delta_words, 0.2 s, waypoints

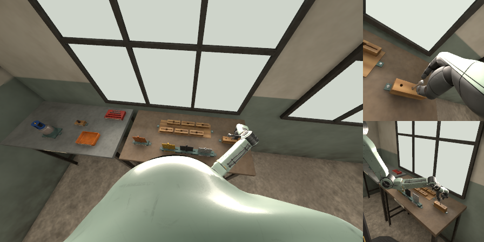R 413 834 435, 3 100 7, 37 -7 93, 14, tips 20 33 148, 20 80 150, 8 52 89, -13 48 79. Base. Camera 1795, 0 83 56, 100 0 0

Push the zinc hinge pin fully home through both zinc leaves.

R right 0 close 4t500504500i500496500m500500501r500500500 B500500500
